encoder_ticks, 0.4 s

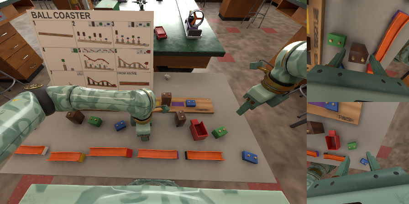R joints 82 74 -72 123 125 -116 62, 397 -341 955, -1 -1 -100, 42 -91 0, 50. L joints 75 22 -91 117 102 -111 46, 354 45 835, 0 0 -100, -100 -10 0, 72. Torso joints 294. Base. Head 1 54. Camera 157 1 1320, 59 1 -81, 2 -100 0
2976,2892,1227,3451,3473,734,2752,50,2900,2302,1014,3375,3208,782,2573,72,294,0,0,2048,2063,2663

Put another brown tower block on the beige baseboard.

2975,2892,1227,3451,3472,734,2752,50,2872,2301,1006,3360,3166,797,2556,72,294,0,0,2048,2063,2663
